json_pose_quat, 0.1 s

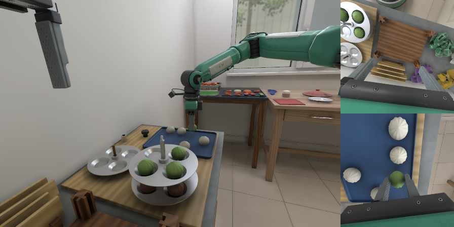R 546 -362 885, 0 0 -100, 7 -100 0, 36. L 639 204 1152, 0 0 -100, 0 100 0, 110. Base. Camera 449 302 1164, 27 -91 -31, -96 -27 -5
{"right": {"position": [0.546, -0.362, 0.885], "rotation": [0.000, -0.999, -0.033, 0.002], "gripper": 0.036}, "left": {"position": [0.639, 0.204, 1.152], "rotation": [0.001, 0.001, -1.000, -0.001], "gripper": 0.110}, "base": [0.000, 0.000, 0.000]}

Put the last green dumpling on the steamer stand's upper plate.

{"right": {"position": [0.551, -0.341, 0.909], "rotation": [0.000, -0.999, -0.034, 0.001], "gripper": 0.035}, "left": {"rotation": [0.000, 0.001, -1.000, -0.001]}}
